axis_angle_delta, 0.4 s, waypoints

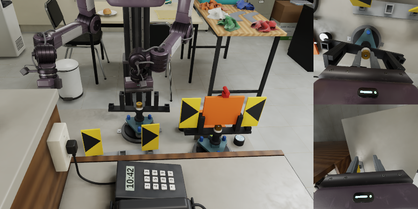R 376 -341 171, 34 0 -94, -94 1 -34, 44. L 334 3 153, 0 0 -100, 8 -100 0, 24. Base. Camera 1193 -2 764, -81 7 -58, 7 100 3

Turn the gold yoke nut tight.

right position: 0.0 0.0 0.0; rotation: -0.06 0.97 -0.23 0.6
left rotation: 0.00 0.00 -1.00 48.5; gripper: 0.0
base: 0.0 0.0 0.0
